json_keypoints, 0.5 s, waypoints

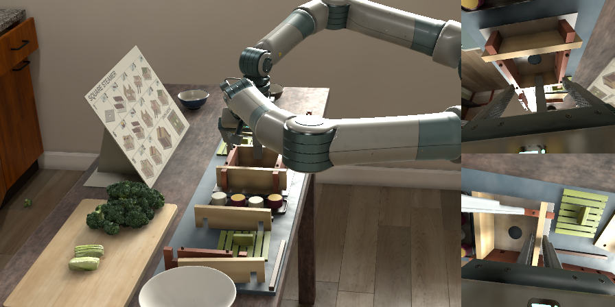R 656 -68 54, 0 0 -100, 0 -100 0, 22. L 655 -18 98, 0 -61 -79, 100 0 0, 126. Base. Camera 303 1793 976, 20 -88 -44, -98 -20 -5
{"right": {"points": [656.5, -67.8, 174.4, 656.4, -46.6, 54.4, 656.5, -89.0, 54.4]}, "left": {"points": [654.5, 56.1, 193.1, 727.7, -17.5, 98.4, 581.4, -17.9, 98.5]}, "base": [0.0, 0.0, 0.000]}

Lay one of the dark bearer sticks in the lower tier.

{"right": {"points": [654.6, -93.5, 256.3, 654.5, -72.4, 136.3, 654.6, -114.8, 136.3]}, "left": {"points": [654.7, 78.7, 231.2, 712.2, -0.3, 130.2, 569.3, 31.2, 130.2]}, "base": [0.0, 0.0, -0.001]}
